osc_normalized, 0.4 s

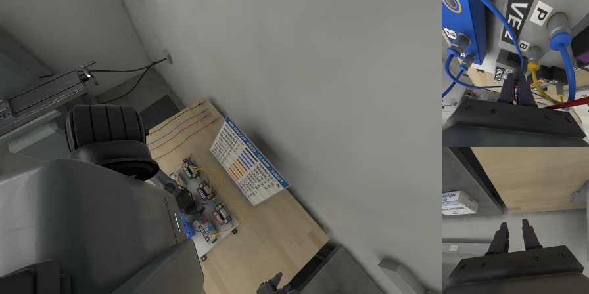R 300 -275 215, 68 1 -73, -18 97 -16, 31. L 78 36 71, 20 -57 -80, 91 41 -6, 12. Base. Head 68 69. Camera 181 52 965, 14 34 -93, 93 -37 0

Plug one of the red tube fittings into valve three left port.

[0.000, 0.000, 0.000, 0.000, 0.000, 0.000, 0.35, 0.001, 0.002, 0.048, -0.028, -0.013, 0.004, 1.00, 0.000, 0.000, 0.000, 0.000, 0.000]
